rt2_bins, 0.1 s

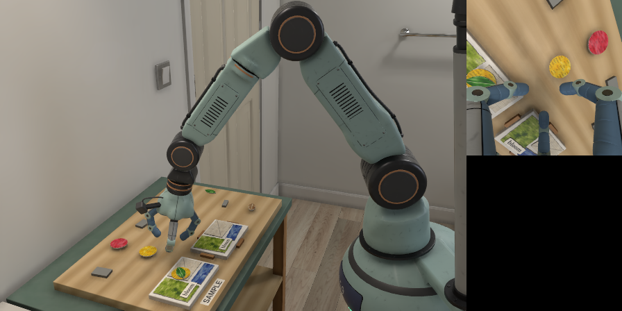R 462 -104 65, 22 -7 -97, -3 -100 7, 55, tips 0 -35 136, 30 17 136, -32 18 137. Base. Camera 390 850 683, -9 -92 -39, -99 11 -3

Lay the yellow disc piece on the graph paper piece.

0 140 126 124 131 138 130 158 128 128 128 128 128 128 128 128 128 128 128 128
